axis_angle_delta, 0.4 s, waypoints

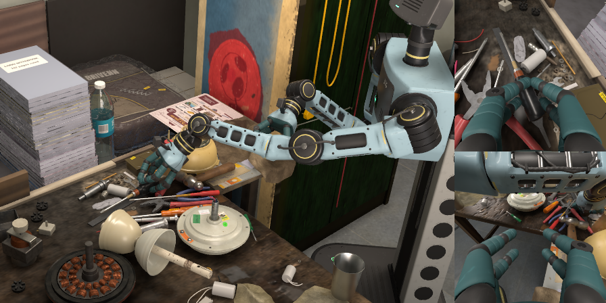R 423 51 117, 42 78 -46, 88 -47 0, 39, tips 19 -28 131, 19 27 131, -19 27 131, -19 -27 131. L 748 140 34, 65 27 -71, 46 -88 9, 0, tips 19 7 131, 19 -5 131, -19 -21 131, -19 23 131. Camera 524 1727 1172, 0 -84 -54, -100 -5 7

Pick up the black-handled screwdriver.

right position: 0.0 0.0 0.0; rotation: -0.83 0.31 0.46 0.1; gripper: 4.0; thumb: 0.0 0.0 0.0; index: 0.0 0.1 0.0; middle: 0.0 0.1 0.0; ring: 0.0 -0.1 0.0
left position: 0.1 0.1 -0.1; rotation: -0.54 -0.77 0.35 0.2; thumb: 0.0 -0.3 -0.1; index: 0.0 0.4 -0.2; middle: 0.0 0.6 -0.1; ring: 0.0 -0.6 -0.1
